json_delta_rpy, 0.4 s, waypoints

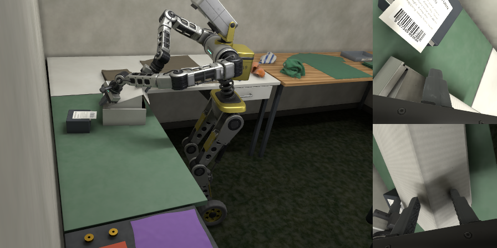R 482 33 173, 51 1 -86, -86 -2 -51, 53. L 697 102 110, 51 -29 -81, 36 -79 50, 0. Base. Camera 646 1633 895, -23 -83 -50, -97 20 11

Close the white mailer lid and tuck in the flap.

{"right": {"position": {"x": 9.3, "y": 1.0, "z": -1.0}, "rotation": {"roll": 0.1, "pitch": -0.3, "yaw": 0.1}}, "left": {"position": {"x": -2.9, "y": -0.5, "z": -5.8}, "rotation": {"roll": 0.2, "pitch": 0.9, "yaw": -0.2}}}
